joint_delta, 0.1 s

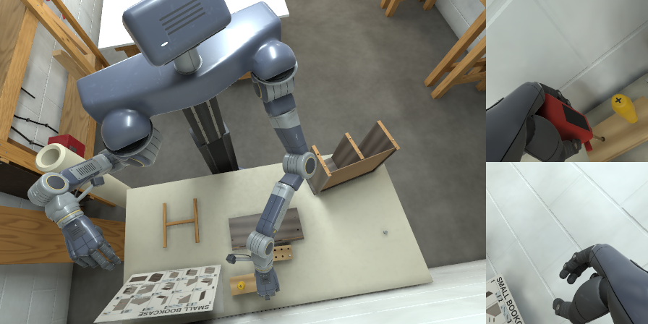R joints -49 -47 127 124 102 -82 -37, 297 -412 1334, 52 -1 -86, 82 27 50, 30, tips 15 24 124, 23 69 125, 6 69 126, -10 40 66, -21 39 59. L joints -5 42 -59 61 11 -56 42, 546 -90 998, 0 0 -100, -94 33 0, 35, tips 15 -22 124, 24 -72 126, 5 -73 126, -12 -63 122, -28 -65 110. Torso joints 821. Base. Camera 518 -63 2031, -39 12 -91, 46 89 -8

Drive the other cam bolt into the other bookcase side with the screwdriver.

R501500500501500500501501t500500500m500500500r500500500l500500499 L544482494564499464480486t506453478i496534486m500522491r500500500l500500500 B500500500
